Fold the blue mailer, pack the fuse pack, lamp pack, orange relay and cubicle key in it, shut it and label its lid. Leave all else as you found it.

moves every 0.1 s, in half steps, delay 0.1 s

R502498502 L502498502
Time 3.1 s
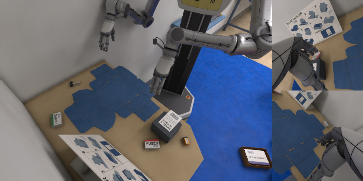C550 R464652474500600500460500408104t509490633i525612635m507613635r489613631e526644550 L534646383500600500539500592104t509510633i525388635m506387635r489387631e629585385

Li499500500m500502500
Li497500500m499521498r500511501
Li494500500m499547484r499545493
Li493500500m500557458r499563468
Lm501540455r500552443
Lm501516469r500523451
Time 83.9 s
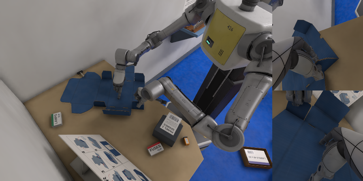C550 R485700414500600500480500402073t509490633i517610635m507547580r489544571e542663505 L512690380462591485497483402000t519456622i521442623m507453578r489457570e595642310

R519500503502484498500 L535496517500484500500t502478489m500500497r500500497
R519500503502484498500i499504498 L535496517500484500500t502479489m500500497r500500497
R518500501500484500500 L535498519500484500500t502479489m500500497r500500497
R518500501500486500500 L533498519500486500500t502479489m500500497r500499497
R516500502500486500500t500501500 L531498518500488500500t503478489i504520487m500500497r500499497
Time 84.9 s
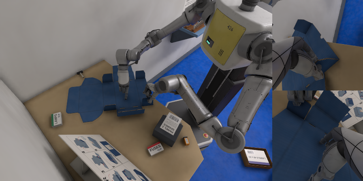C550 R492700414500600500503500400074t509490632i516612634m507547580r489544571e541661508 L526690388467591477520483404000t519456622i519442623m507452569r489455561e604652313

R500514502t500502500i499503499 Lt502478489
R500516502t501504501 Lt502479489
Rt501505501 Lt502479489
Ri500501499 Lt502479489
Lt502479489
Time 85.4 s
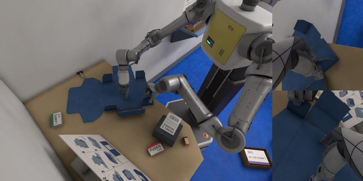C550 R492700414500600501504501400075t509490632i516614634m507547580r489544571e541661507 L527690388467591477520483404000t519455622i519442623m507452568r488453560e604653313

Lt502479489
Ri500499501 Lt502479489
Ri500498501 Lt502479489
Ri500497501 Lt502479489
Lt502479489
Ri499496502 Lt502479489
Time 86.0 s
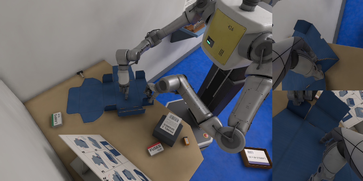C550 R492700414500600501504501400075t509490632i516615633m507547580r489544571e540661507 L527690388467591477520483404000t519455622i519442623m507452568r488453560e604653313

Lt502479489
Ri499495502 Lt502479489
Lt502479489
Ri500495502 Lt502479489
R502518500i500494502 L501496496t502479489
R502520500 L502496490500502500500t502479489
R502522502 L498494486t502479489
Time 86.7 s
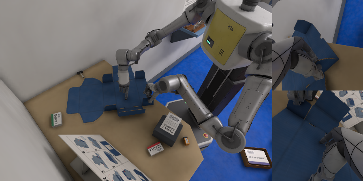C550 R492700414500600500504500400075t509489632i516614634m507547580r489544571e540661507 L527690388467591477520483404000t519455622i519442623m507452568r488453560e604653313

Ri500494502 L490492489500500498500t502479489
R500522502 L478488491499498494500t502479489
L466486491501498490500t502478488
L456486490502498488500t502478488
Ri502493502 L450492489504496483500t502478488
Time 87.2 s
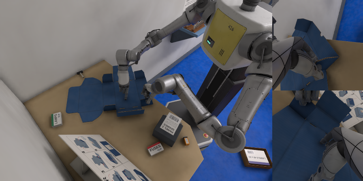C550 R492700413499600501504501400075t509490632i514613634m507547580r489544571e540661507 L522688385472593478519483403000t519456622i519442623m507452568r488453560e601649312

Ri503493503 L446500490503496481500t502478489
Ri505492503 L444508488501496482500t501478489
L454512489502496486500t501478489
Ri506491504 L475512494t501478489
Ri506490504 L491510495t501478490
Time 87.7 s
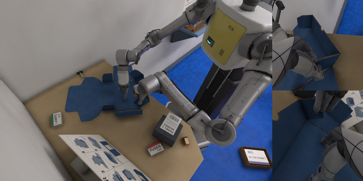C550 R492700413499600501503501400074t509491632i513614633m507547580r489544571e540660506 L511688383486597481518483403000t519456621i520442623m507452568r488453560e589643316

Ri506490504 L498508498498498500500t501478490
Ri506490504 L498508498t501478490
Ri507490504 Lt501477490
Lt501477490
Ri506489504 L485512494497500496500t501477489
R507522505 L457522484500504488500t501477489
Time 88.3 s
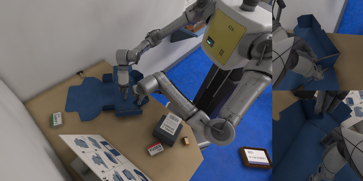C550 R492700413499600501503501400074t509490632i516613634m507547580r489544571e540661507 L511688383486597481518483403000t519457622i520442623m507452568r488453560e588643316

Ri506489504 L443530482501506480500t501477489
L450532487503502479500t501477489
L467526495502498484500t501477489
L479518497499496490500t501477489
L488510498t500487494i502511494
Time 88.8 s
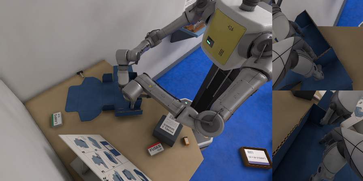C550 R492700413499600500503500400074t509490632i517612634m507547580r489544571e541661507 L501694380500599483513484402000t519456622i520443623m507452568r488453560e578640323

Lt500499500i500501500
L496502499500500500500t500501500i500499500
L496502499
Lt500501499
Ri504490503 Li500499500
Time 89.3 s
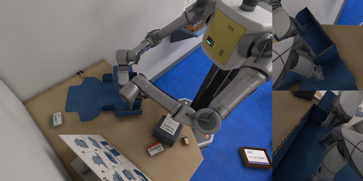C550 R492700413499600500503500400074t509490632i517612634m507547580r489544571e541661507 L500695380503599483514483402000t518458622i519441623m507452568r488453560e576639325

Lt499504500i499495500
Lt499506500i499493500m500501505r500502505
Lm500502508r501503507
Li500497501m500502508r501503507
L500498502t500503501i500498501m500500505r500501506
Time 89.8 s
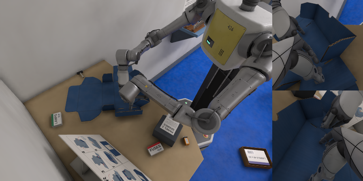C550 R492700413499600500503500400074t509490632i517613634m507547580r489544571e541661507 L500696380503599483514483402004t517464622i519435623m507453573r489455565e576639325

Ri503489504 L500494500t500502500m500499504
L500484500t499503500i499497500m500500502
L500472500m500500502r500500501
L500458502t500502500
L500440502t500502500i500498500m500499501
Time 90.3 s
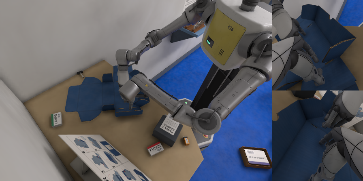C550 R492700413499600500503500400073t509490632i517611635m507547580r489544571e541661507 L500693380502599483514483402009t517467622i518431624m507454579r489456571e576638324

L488432498i500499500
L456438492
L428452490498500502500
Ri503491503 L407464489497502508500
L403482486496504517500t500501500i500499500
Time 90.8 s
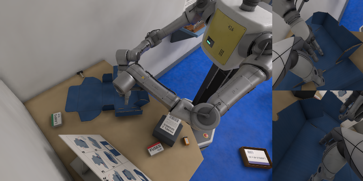C550 R492700413499600500503500400074t509490632i517611635m507547580r489544571e541661507 L492678379502599483514483403012t516469622i518429624m507453580r489456571e570629326

L407506483496504525500
L419522484496504529500
Ri503491503 L433524488496504527500
L454518491497504521500
L477510497
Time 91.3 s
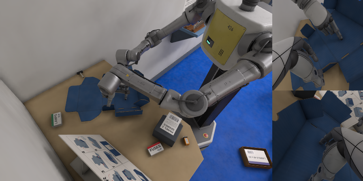C550 R492700413499600500503500400074t509490632i517612634m507547580r489544571e541661507 L469679375484597481514483402014t516470622i518428624m507453580r489456571e561626337

L494504499
L500502500498500502500
Ri503492503
L502500500
hold
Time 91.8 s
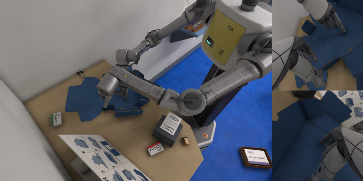C550 R492700413499600500503500400074t509490632i516612634m507547580r489544571e541661507 L465680374479596480514483402014t516470622i518428624m507453580r489456571e561626339

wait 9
Ri503493502
hold
hold
hold
Ri503494502
Ri503495501
Ri503496501
Ri503497501
hold
Ri503498501
Ri503499500
hold
Ri503499500
Ri503500500
hold
hold
Ri503501500
hold
Ri503501500
hold
Ri503501500
L500504500i500501500
L500524502500498500500t500497500i500504499m500500499r500500499
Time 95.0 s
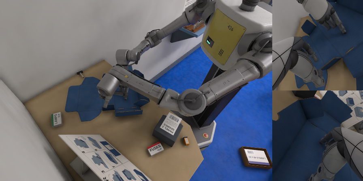C550 R492700414499600501503501400074t509491633i516614634m507547580r489544571e540661507 L465680374478596480514482402014t516470622i518428624m507453580r489456571e561626338

L501544504t500499500i500502500m500500501r500500501
L501550504t500498499i500502499m500501500r501500500
L501540504t500494499i501506498m500500498r500500498
Ri503499500 L500522502t500497500i500503500m499500500r500500501
Lt500497499i500503499m500499500r500500501
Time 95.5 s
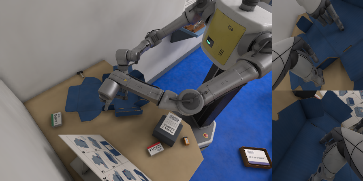C550 R492700414499600501503501400073t509491633i516614633m507547580r489544571e540660507 L465689375479596480514482403008t517467621i518432623m507453579r489456570e561630341

L502500502t500491498i501509497m500500498r500500498
Lt500498501i500502501m500500501r500501500
Lt500500501i500500501r500500501
L500498502t500495499i501505499m500500499r500500499
Lt500500501i500500501m500500501r500500501
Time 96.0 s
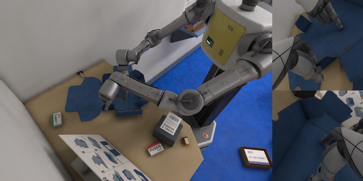C550 R492700413499600501503501400073t509491633i516613634m507547580r489544571e540661507 L465690375479596480515482403000t518462622i519437623m507453579r489457571e561631342

Ri503501500 Lt500500501r500500501
Li500501502
Ri503501499 Lt500501500i500504500
Li500505500
Lt500499500i500501499
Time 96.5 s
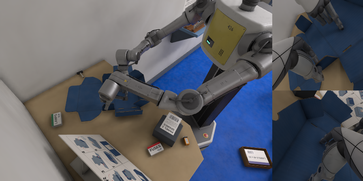C550 R492700414499600501503501400073t509491633i516614634m507547580r489544571e540661507 L465690376479596480515482403000t518461622i519440624m507454580r489457572e561631342

Ri504501499 Lt501489497i502509495m500499498r500500498
Lt502481493i503516490m500500497r500500497
Lt502478490i504520487m500500496r500500497
Ri503502499 L502500500500498500500t502480490m500500497r500500497
Lt502480490i504521486m500500497r500500497
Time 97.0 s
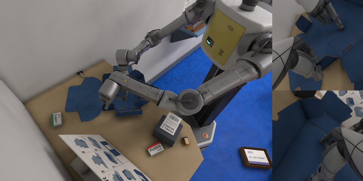C550 R492700414499600501503501400073t509491633i517614634m507547580r489544571e540661507 L465690376479596480514483403000t518457622i520442623m507453577r489457569e561630342

L504498499t502480490m500500497r500500497
L510494501499502504500t502480490m500500497r500500497
Ri503503499 L518490501498502510500t502479490m500500497r500499497
L531486502497502519500t502479490m500500497r500499497
L543484504496504525500t502480490m500500497r500499497
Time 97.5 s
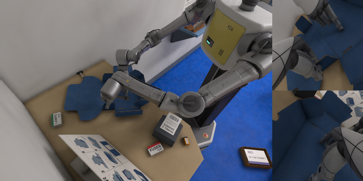C550 R492700414499600501503501400073t509491633i517614634m507547580r489544571e540660507 L467689376475595479515483403000t519457622i520443623m507453572r489456564e563632339

L553488504494506531500t502480490m500499497r500499498
L558494510495506535500t502480490e574542441
L560502511496506531500t502480490m500499499r500498499
Ri499503498 L563512513497504523500t502480490
L558522512499502506500t502480490
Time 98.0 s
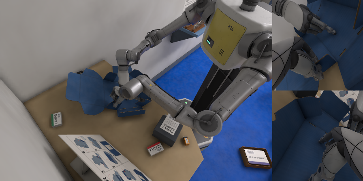C550 R492700413499600501504501400073t509492633i520614634m507547580r489544571e540660507 L478686377450584477516483403000t519456622i519443623m507452568r489454561e580642323

Ri498503498 L552528511501500490500t502480490
L542532508502498475500t502480490
Ri497503498 L531532507504496469500t502480490
Ri496503498 L521530505504496473500t502480490
L515524504503498479500t502480490
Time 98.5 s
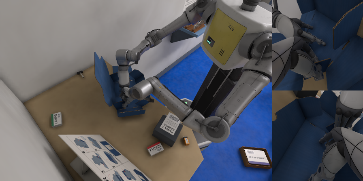C550 R492700413499600501505501400073t509492633i519614634m507547580r489544571e540660507 L490691379457587478515483403000t519457621i520443623m507452568r489453560e586645320

Ri496503498 L508518503t502480490
Ri496503498 Lt502480490
Lt502480491
Ri496503498 Lt502480491
R499516504t501504501i496502498 Lt502480491
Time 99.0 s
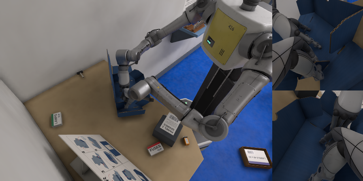C550 R493700413499600501506501400073t509492633i517614633m507547580r489544571e540660507 L492693380464591479515483403000t519457621i520443623m507452568r489453560e585645321

R499488506498508498500i496501498 Lt502480490
R499454508498512498500t500503502i498498501 Lt502480490
R499408508498512500500t500500501i501496502 Lt501480491
R502380516498512500500t500501500i502497501 Lt501480491
R508378539490510499500i501495501 Lt501480491
